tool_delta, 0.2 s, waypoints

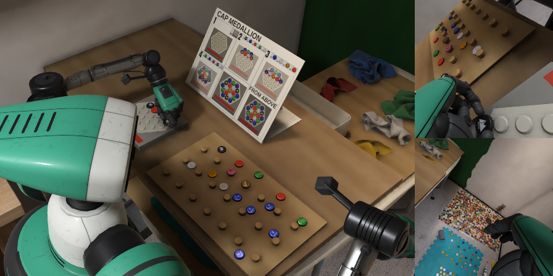R 297 688 410, 0 100 0, 82 0 57, 96, tips 15 -12 123, 21 106 124, 4 106 125, -13 107 122, -28 104 102. L -131 1019 1110, 0 100 1, -59 -1 81, 12, tips 18 -27 107, 18 -65 108, 6 -44 66, -10 -41 59, -22 -41 54. Base. Camera 1914, 0 70 71, 100 0 0

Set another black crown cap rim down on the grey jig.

R500500500 L491521503499500500488t500498498i501504498m500500500r500500500l500501500 B500500500
